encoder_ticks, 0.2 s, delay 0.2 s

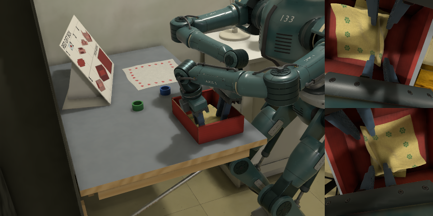R joints 86 5 -96 109 -107 91 -74, 349 46 817, 22 -6 -97, -3 -100 5, 22. L joints 85 23 -93 88 99 -88 -117, 438 56 817, -22 -5 -97, 3 100 -6, 22. Torso joints 298. Base. Camera 919 1026 1488, -30 -82 -49, -92 37 -7
3025,2106,950,3288,826,3086,1206,22,3017,2306,990,3049,3171,1051,712,22,298,0,0,2048

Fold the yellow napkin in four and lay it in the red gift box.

3070,2133,1014,3321,885,3112,1201,30,3066,2288,1020,3044,3206,983,739,30,298,0,0,2048
